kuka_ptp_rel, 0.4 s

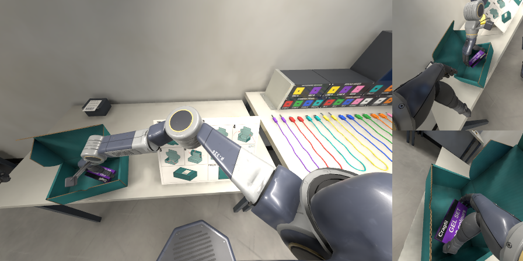R joints -34 86 -112 39 94 -37 18, 456 331 839, 0 1 -100, 50 87 1, 96, tips 16 -21 118, 21 109 121, 4 108 125, -13 107 122, -28 104 103. L joints 98 79 -63 72 110 -95 -64, 359 534 1001, 6 -6 -100, -75 66 -8, 96, tips 15 12 123, 21 -105 125, 4 -107 125, -12 -107 122, -27 -103 103. Torso joints 531. Base. Camera 110 -15 1391, 65 -17 -74, -25 -97 0

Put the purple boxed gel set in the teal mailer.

R: PTP_REL {A1 -2.71, A2 -4.81, A3 -0.40, A4 -6.29, A5 2.02, A6 2.53, A7 -4.04}
L: PTP_REL {A1 -0.03, A2 -0.14, A3 -0.10, A4 -0.07, A5 -0.11, A6 0.09, A7 -0.14}
L: GRIP(95.5)
SET_torso({t1 1.3})
